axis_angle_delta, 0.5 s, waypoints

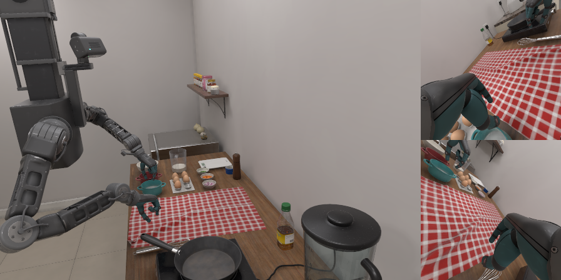R 363 -178 140, 24 0 -97, 75 63 18, 20, tips 15 22 124, 15 71 125, 7 43 74, -10 40 66. L 362 228 146, 0 -1 -100, -82 58 0, 19, tips 15 -23 124, 15 -70 126, 6 -44 74, -10 -40 66. Base. Camera 394 -1353 827, 19 93 -30, 97 -22 -5

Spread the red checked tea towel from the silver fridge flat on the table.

right position: -1.8 0.3 -3.5; rotation: 0.11 0.31 -0.94 16.5; gripper: 1.2; thumb: 0.0 0.6 0.0; index: 0.0 -0.6 0.0; middle: 0.0 0.0 0.0; ring: 0.0 0.0 0.0
left position: 0.0 0.0 0.0; thumb: 0.0 0.0 0.0; index: 0.0 0.1 0.0; middle: 0.0 0.0 0.0; ring: 0.0 0.0 -0.1
